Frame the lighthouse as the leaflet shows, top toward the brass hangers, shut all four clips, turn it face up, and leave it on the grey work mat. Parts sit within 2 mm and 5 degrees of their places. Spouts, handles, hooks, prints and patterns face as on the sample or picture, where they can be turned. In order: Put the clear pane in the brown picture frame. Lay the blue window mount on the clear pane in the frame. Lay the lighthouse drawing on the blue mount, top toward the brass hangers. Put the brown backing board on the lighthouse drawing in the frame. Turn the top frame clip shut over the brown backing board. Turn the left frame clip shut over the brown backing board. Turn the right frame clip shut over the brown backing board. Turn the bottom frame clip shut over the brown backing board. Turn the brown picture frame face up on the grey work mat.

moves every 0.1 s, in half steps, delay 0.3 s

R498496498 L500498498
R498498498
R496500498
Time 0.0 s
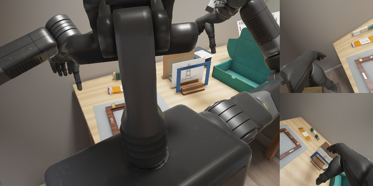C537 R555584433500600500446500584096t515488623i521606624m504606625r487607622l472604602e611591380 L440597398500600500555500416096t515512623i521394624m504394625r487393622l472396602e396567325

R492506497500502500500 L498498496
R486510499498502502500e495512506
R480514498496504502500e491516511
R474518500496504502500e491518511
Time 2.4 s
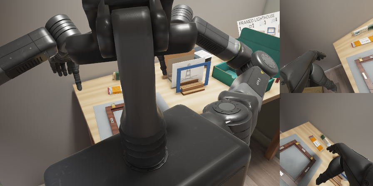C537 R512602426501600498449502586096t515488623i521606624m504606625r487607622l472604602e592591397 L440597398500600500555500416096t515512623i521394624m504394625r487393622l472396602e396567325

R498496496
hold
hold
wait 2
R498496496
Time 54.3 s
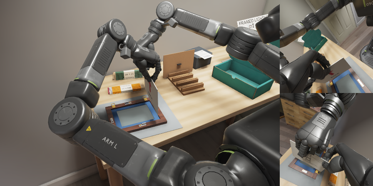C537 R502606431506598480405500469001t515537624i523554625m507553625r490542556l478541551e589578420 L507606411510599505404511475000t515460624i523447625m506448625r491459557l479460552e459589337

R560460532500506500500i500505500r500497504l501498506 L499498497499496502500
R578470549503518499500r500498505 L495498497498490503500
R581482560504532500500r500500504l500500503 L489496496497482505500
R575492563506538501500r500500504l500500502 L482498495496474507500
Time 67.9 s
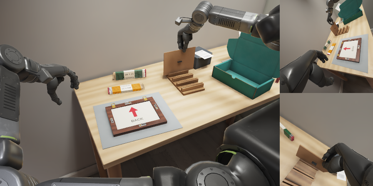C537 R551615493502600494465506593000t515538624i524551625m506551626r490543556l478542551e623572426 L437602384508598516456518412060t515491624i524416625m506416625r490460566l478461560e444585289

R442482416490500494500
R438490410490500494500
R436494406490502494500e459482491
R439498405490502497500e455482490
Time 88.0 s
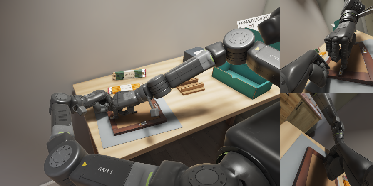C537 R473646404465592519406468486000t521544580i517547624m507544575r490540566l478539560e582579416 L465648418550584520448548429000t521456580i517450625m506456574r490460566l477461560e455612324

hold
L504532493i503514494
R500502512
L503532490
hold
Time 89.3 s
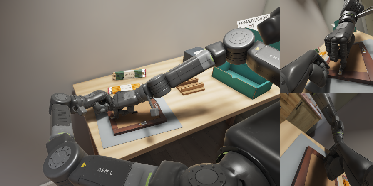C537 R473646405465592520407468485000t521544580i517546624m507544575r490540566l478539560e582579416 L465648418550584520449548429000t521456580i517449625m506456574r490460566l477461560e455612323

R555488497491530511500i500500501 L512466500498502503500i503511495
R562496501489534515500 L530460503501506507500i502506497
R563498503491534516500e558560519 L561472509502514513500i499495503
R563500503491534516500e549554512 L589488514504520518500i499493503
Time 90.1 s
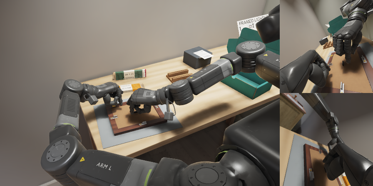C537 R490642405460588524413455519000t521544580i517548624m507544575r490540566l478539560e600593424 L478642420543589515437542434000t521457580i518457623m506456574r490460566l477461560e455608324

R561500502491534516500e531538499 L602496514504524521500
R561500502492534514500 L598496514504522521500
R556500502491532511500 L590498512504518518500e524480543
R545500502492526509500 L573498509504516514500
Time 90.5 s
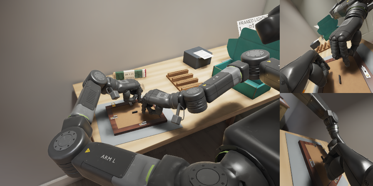C537 R502642406457586527424449541000t521544580i517548624m507544575r490540566l478539560e607602425 L497642423533594512423534447000t521456580i517453624m506456574r490460566l477461560e457607330

R531500502496518507500 L550498505502512508500
R519500499498510503500 L529498502502506505500
R510500499499506502500 L515498502
L507498499
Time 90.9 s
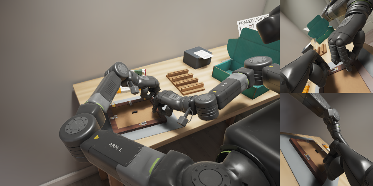C537 R512642407456584531438446558000t521544580i517548624m507544575r490540566l478539560e612608424 L513642426524597511413526458000t521456580i517453624m506456574r490460566l477461560e461603338

L503500499500502500500
hold
hold
hold
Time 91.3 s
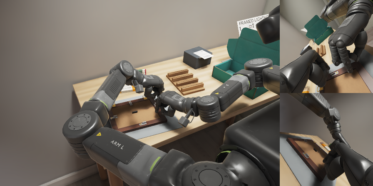C537 R514642407456584532441446560000t521544580i517548624m507544575r490540566l478539560e613610424 L515642426522597510412524459000t521456580i517453624m506456574r490460566l477461560e463603340

hold
hold
L500498496
R499498497
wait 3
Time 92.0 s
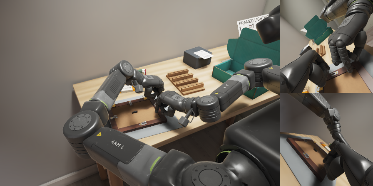C537 R514642407456584532441446560000t521544580i517548624m507544575r490540566l478539560e613610424 L515642426522597510412525460000t521456580i517453624m506456574r490460566l477461560e463603340

R501512498 L498504499
R501524498 L498510499
R502530497 L498514499
R502524497 L499512497
R503522495e502508497 L498512499
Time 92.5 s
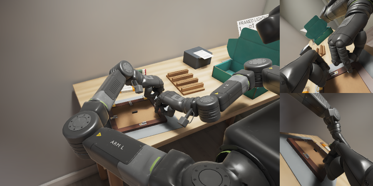C537 R513643407456584532441446560000t521544580i517548624m507544575r490540566l478539560e612611424 L515642426522597510412525460000t521456580i517453624m506456574r490460566l477461560e463603340

R505524496e502508497 L495512497
R506526494498500499500i500501500 L486508497
R505532496 L476504493500498500500
R503532499i501496499 L470500492i500499500
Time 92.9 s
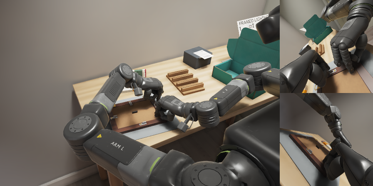C537 R513648406456584533441446560000t521544580i517548625m507544575r490540566l478539560e613614423 L514645426522597510412525460000t521456580i517453624m506456574r490460566l477461560e463605339

Ri501493498 L470500488
Ri501491498 L478500483
Ri501490497 L484500479i500498501
Ri502489497 L493500480i500498501
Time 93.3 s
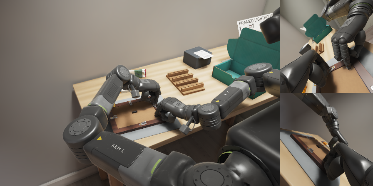C537 R514649405454583533442444560000t521544580i516555626m507544575r490540566l478539560e613615422 L511646425522597511412524459000t521456580i517452625m506456574r490460566l477461560e462606338

Ri501491497 L498500483i499498501
Ri502490497
Li500502499
hold
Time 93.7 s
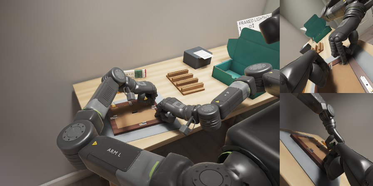C537 R514649405454582533442444560000t521544580i516553626m507544575r490540566l478539560e614615422 L508646421522597511412525459000t521456580i517451625m506456574r490460566l477461560e460606334

Ri502488496 Li500502499
Ri502487496 L500500496
Ri502487495 Le497492501
Ri502486495 Li500499500
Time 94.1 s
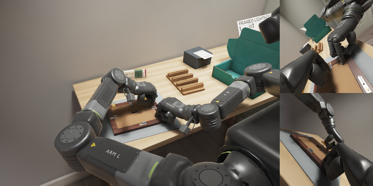C537 R514649406454582533442444560000t521544580i517552626m507544575r490540566l478539560e614615422 L508646421522597511412525459000t521456580i517451625m506456574r490460566l477461560e459606333

hold
hold
Ri502485494 L499492502
L496478507
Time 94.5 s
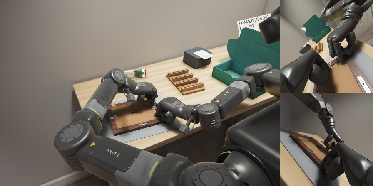C537 R514649406454582533443444560000t521544580i517552626m507544575r490540566l478539560e614615422 L508646420522597511412524459000t521456580i517453624m506456574r490460566l477461560e459605333

Ri502485494 L492472498499492497500
Ri503484494 L491476479498480495500i500498501
Ri503483493 L488488461498468492500
L488496452499464490500i500498501
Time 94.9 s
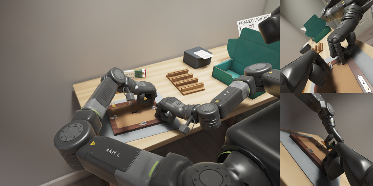C537 R514649406454582533443444560000t521544580i517551625m507544575r490540566l478539560e613615422 L507645421522597510412524459000t521456580i518454624m506456574r490460566l477461560e459605334

Ri503485494 L489500450498462487500
L490500448498462487500
L489498450497464489500e471482421
L489500450499464490500e474476423
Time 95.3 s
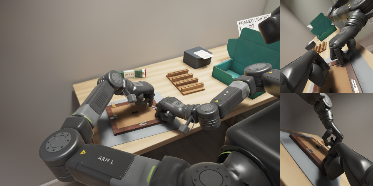C537 R514648406454582533443444560000t521544580i518549625m507544575r490540566l478539560e613615422 L505642415524596514422528444000t521456580i518452625m506456574r490460566l477461560e453604323

L489500450499462490500
L490502448498462487500
L491500451498464487500
L492502454497466489500
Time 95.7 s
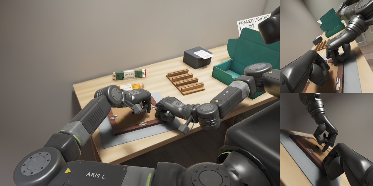C537 R514648406454582533443444560000t521544580i517548625m507544575r490540566l478539560e613615422 L503642405527594519441532426000t521456580i518452625m506456574r490460566l477461560e447601308

L494510467498474492500
L495522481498482495500
L496526500498486496500
L498518512495482497500
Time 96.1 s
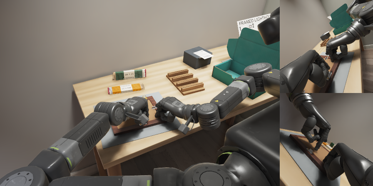C537 R514648406454582533443444560000t521544580i517548625m507544575r490540566l478539560e613615423 L501642396529592525463535414000t521456580i518452625m506456574r490460566l477461560e445597294

Ri502487495 L497506521492476498500
L495502525492468498500
L491500525492466498500i499499500
R501532494i498487494 L486500520492466498500
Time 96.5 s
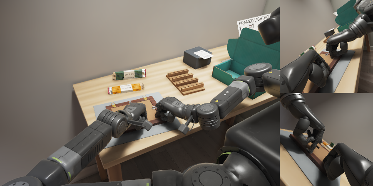C537 R514648406454582533443444560000t521544580i517548625m507544575r490540566l478539560e613615423 L500646394529592527475535410000t521456580i518452624m506456574r490460566l477461560e445599291

L484498512495474497500
L483500506497482498500i500501500
Ri501485493 L484500505498490499500i499500500
L485502503i500501500
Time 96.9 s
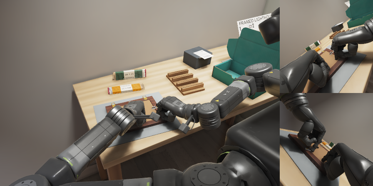C537 R514648406454582533443444560000t521544580i522548625m507544575r490540566l478539560e614615423 L499646398524593528495530405000t521456580i517453624m506456574r490460566l477461560e445604294

Ri504484493 L487502502i500499500
hold
Ri503485493
Ri504483493 Li499497501
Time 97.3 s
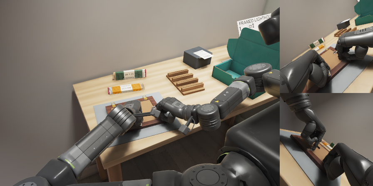C537 R514648405454582533442444559000t521544580i517550625m507544575r490540566l478539560e613615422 L496646399523593529504529404000t521456580i517453624m506456574r490460566l477461560e446605294

Ri503484493
hold
Ri504482492
Ri504482492 L492502502
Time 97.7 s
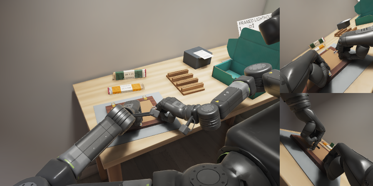C537 R514648405454582533442444559000t521544580i517550625m507544575r490540566l478539560e613615422 L496646399523593529503529404000t521456580i518453624m506456574r490460566l477461560e446605294

hold
Ri505482492
Ri505481492
hold
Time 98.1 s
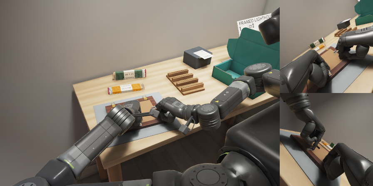C537 R514648405454582533442444559000t521544580i517550625m507544575r490540566l478539560e613615422 L496646399523593529503529404000t521456580i517452625m506456574r490460566l477461560e446604294

Ri505481491
R503524502i505483492 L499496502
R503514502 L504490505
R502502505i505482492 L502482508498498499500
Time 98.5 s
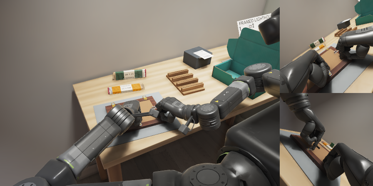C537 R514648405454582533442444559000t521544580i517548624m507544575r490540566l478539560e613615422 L495647399523593529503529404000t521456580i517452625m506456574r490460566l477461560e446604294

R500490504i505483492e498484503 L494474510497494498500
R502476505495504497500e497480505 L481476512493488496500
R503464511493508501500i505488493e495478504 L472484514492482493500i500501500
R503466520487514502500i500498499 L462496515489478491500
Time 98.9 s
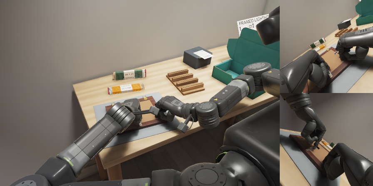C537 R513648406456584532442446560000t521544580i518542623m507544575r490540566l478539560e613614423 L495645400523593528505528404000t521456580i517451625m506456574r490460566l477461560e446604295

R504482530480522503500i499505503 L455498518490478490500
R504494537476526502500i498508504 L454500520489476491500e499490513
R505500540474528501500 L454500520489476491500
R503498539474528501500i499504502 L457500519489476491500
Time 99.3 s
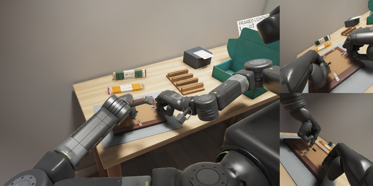C537 R513642409458586530446450567000t520543581i519536619m507544575r490540566l478539560e612611424 L489642403524594525518521404000t521456580i517452625m506456574r490460566l477461560e445602296

R504498537474528501500i499504502 L455498518490476490500
R504498537473528503500i499504502e496500500 L457500519490476490500
R505498540475528504500 L454498520489476491500
R505498540476528502500 L455498518489478491500
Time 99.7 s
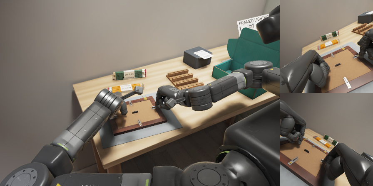C537 R514642416462590522460463584000t521544580i518544623m507544575r490540566l478539560e612612423 L480643407527594522534513407000t521456580i517452625m506456574r490460566l477461560e445601299

R505500540474528501500 L455498518489476491500
R506498538474528501500 L455500518489476491500
R505498540476528502500 L455500518489476491500
R506500538476528502500 L455498518489476491500
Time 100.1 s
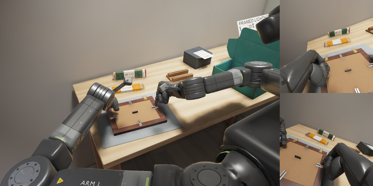C537 R514643424463592513478478595000t521544580i517546624m507544575r490540566l478539560e611612423 L471642410530593520549503413000t521456580i517452625m506456574r490460566l477461560e446600303

R506500538474528501500 L457498519489476491500
R504498537476526502500e491496500 L460498518491480492500e507490529
R505498535477526503500e491494500 L466498515491482492500
R505498528482520504500 L474498509493486496500
